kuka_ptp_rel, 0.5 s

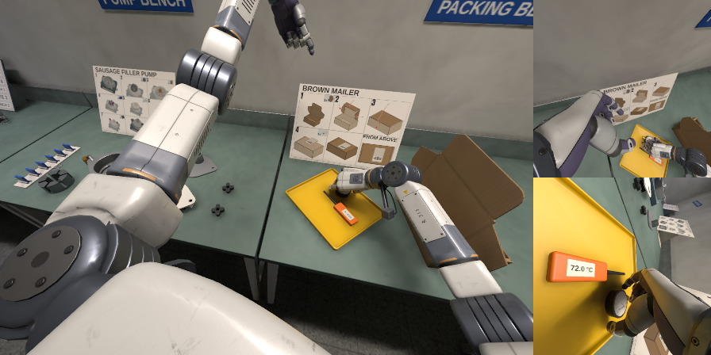R joints 54 8 -52 64 -110 62 94, 648 59 24, 48 12 -87, -35 94 -6, 46, tips 15 5 124, 15 89 125, 7 44 74, -10 40 66, -22 39 59. L joints 96 24 -24 34 54 -102 40, 715 294 425, -13 -69 -71, -86 -28 42, 32, tips 15 -14 125, 15 -80 125, 6 -43 74, -10 -40 66, -21 -39 60. Torso joints 730. Base. Head 34 47. Camera 116 44 580, 56 37 -74, 55 -83 0

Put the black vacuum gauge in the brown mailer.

R: PTP_REL {A1 -0.01, A2 -0.06, A3 0.00, A4 -0.23, A5 0.05, A6 -0.08, A7 -0.19}
R: GRIP(28.1)
R: SET_thumb({thumb_x 0.1, thumb_y 12.0, thumb_z 0.1})
R: SET_index({index_x 0.0, index_y -14.0, index_z 0.0})
L: PTP_REL {A1 0.03, A2 -0.01, A3 -0.01, A4 -0.09, A5 -0.01, A6 0.03, A7 -0.05}
L: GRIP(32.1)
